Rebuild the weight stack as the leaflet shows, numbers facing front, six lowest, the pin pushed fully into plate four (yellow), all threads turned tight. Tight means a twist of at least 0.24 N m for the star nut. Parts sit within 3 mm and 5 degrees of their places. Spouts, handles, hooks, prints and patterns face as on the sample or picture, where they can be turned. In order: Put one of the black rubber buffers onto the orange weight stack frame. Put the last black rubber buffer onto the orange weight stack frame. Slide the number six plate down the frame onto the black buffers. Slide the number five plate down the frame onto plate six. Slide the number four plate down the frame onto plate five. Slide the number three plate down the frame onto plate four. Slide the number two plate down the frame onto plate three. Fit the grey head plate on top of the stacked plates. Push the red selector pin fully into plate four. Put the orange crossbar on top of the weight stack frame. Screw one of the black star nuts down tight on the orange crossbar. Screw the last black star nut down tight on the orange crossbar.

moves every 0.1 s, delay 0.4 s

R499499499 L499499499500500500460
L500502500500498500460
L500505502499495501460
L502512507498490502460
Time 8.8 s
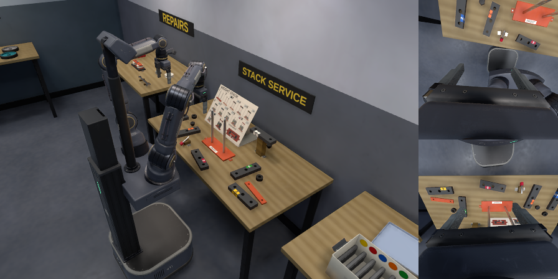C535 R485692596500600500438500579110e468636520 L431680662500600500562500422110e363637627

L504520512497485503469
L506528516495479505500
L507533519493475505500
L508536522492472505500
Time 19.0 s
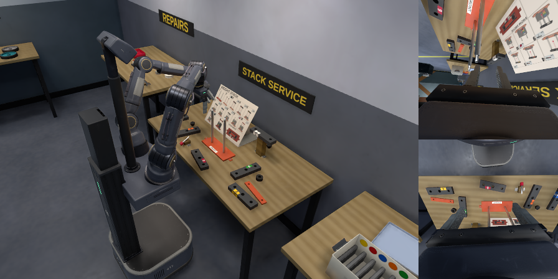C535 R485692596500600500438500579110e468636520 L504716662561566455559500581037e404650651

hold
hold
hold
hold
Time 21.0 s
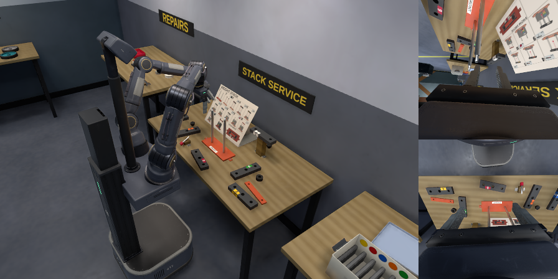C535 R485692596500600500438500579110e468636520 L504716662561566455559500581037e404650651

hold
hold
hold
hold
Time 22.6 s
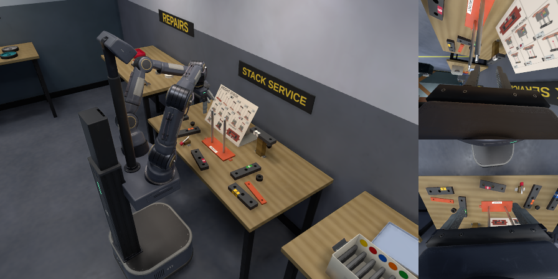C535 R485692596500600500438500579110e468636520 L504716662561566455559500581037e404650651

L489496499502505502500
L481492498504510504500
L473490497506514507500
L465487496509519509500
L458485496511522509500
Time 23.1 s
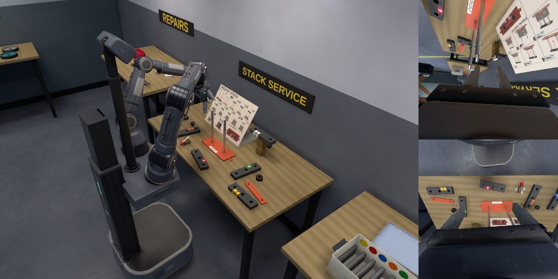C535 R485692596500600500438500579110e468636520 L503715662560566455560500580037e404650651

L455483496512523509500
L453482496513524508500
L453482497514525507500
L453482496515525506500
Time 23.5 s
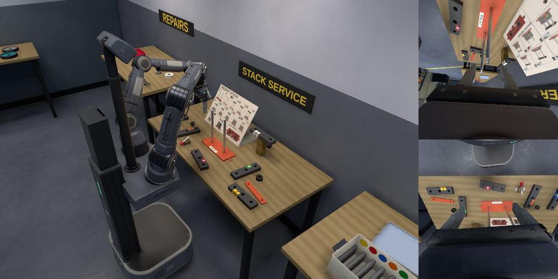C535 R485692596500600500438500579110e468636520 L493712661545575451574500567062e402648649

L453482495515524505500
L452481494515524504500
L451480494515525502500
L452480494516525501500
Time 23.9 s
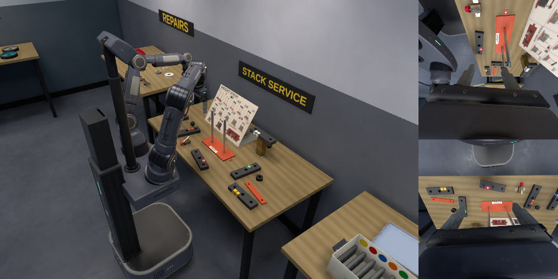C535 R485692596500600500438500579110e468636520 L473704660519587455593499538062e397644644

L453480493516525499500
L457482493514523498500
L462484493512520498500
L470487494510515498500
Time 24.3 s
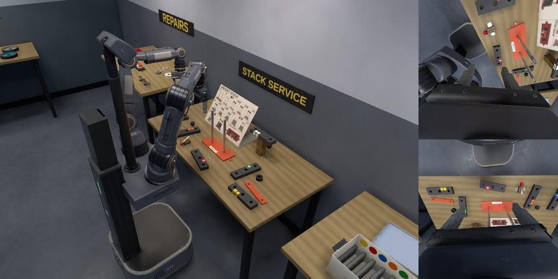C535 R485692596500600500438500579110e468636520 L451696658500597475600499499062e380638634

L479490495507511498500
L487494497504507499500
L494497498
L498499499500501500500
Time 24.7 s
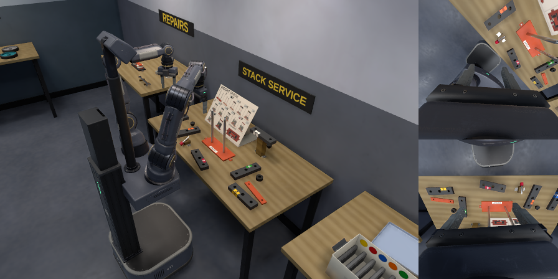C535 R484692596500600500438500579110e468636520 L436690656498600493596499471062e366637628

hold
hold
hold
hold
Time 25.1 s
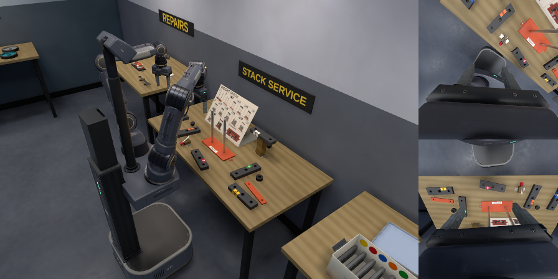C535 R485692596500600500438500579110e468636520 L430687655500600500592500461062e358637625

hold
L499500499
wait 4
B500503500
B500507500
B501511500
B501514500
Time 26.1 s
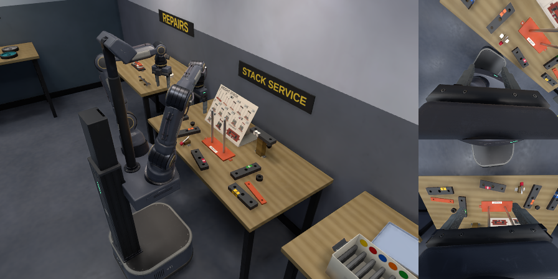C535 R485692596500600500438500579110e468636520 L430687655500600500592500460062e358637624

B501517500
B501521500
L498499499 B501524500
B502528500
